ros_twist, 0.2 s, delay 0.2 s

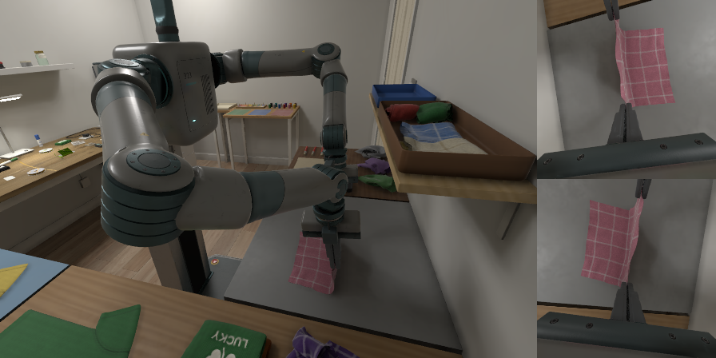R 596 -254 867, 13 15 -98, 99 1 13, 2. L 596 -39 868, 13 -16 -98, -99 -1 -14, 2. Camera 591 -769 1377, -27 85 -46, 96 28 -5

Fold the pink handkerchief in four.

right_twist: {linear: {x: -0.070, y: 0.006, z: -0.044}, angular: {x: -0.02, y: -0.19, z: 0.03}}
right_gripper: {position: 0.003}
left_twist: {linear: {x: -0.073, y: 0.004, z: -0.045}, angular: {x: 0.01, y: -0.19, z: 0.03}}
left_gripper: {position: 0.003}
